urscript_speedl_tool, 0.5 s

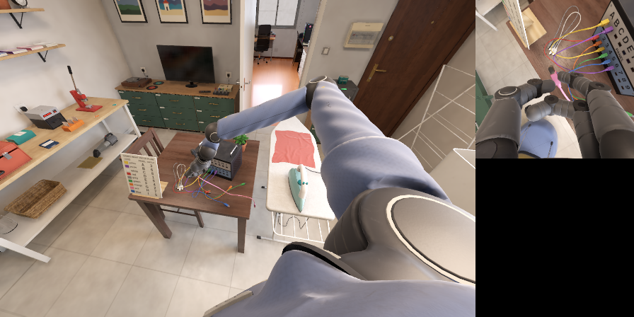R -246 724 629, -42 88 23, 72 17 68, 0, tips 0 -10 167, 15 14 177, -15 -25 119. Base. Camera 1738, 0 69 72, 100 0 0

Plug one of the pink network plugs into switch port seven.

speedl(in_tool([0.015, -0.072, 0.182, -0.24, -0.19, -0.08]), a=5)
rq_move(255)
set_thumb([0.000, 0.000, 0.000])
set_index([0.000, 0.000, 0.000])
set_middle([0.000, 0.000, 0.000])
set_base([0.000, 0.000, 0.000])
